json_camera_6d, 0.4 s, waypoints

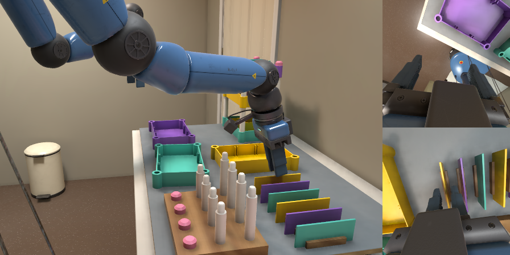R 205 95 765, 25 91 33, 18 29 -94, 22. L -197 -162 1139, 0 96 29, 46 26 -85, 94. Base. Camera 394, 0 -96 -29
{"right": {"position": [0.205, 0.095, 0.765], "rotation": [0.950, -0.297, 0.095, 0.185, 0.290, -0.939], "gripper": 0.022}, "left": {"position": [-0.197, -0.162, 1.139], "rotation": [0.887, -0.135, 0.441, 0.461, 0.258, -0.849], "gripper": 0.094}, "base": [0.000, 0.000, 0.000]}

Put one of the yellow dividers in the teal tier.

{"right": {"position": [0.206, 0.123, 0.775], "rotation": [0.949, -0.300, 0.095, 0.185, 0.288, -0.940], "gripper": 0.023}, "left": {"position": [-0.197, -0.162, 1.139], "rotation": [0.887, -0.135, 0.441, 0.461, 0.258, -0.849], "gripper": 0.094}, "base": [0.000, 0.000, 0.000]}
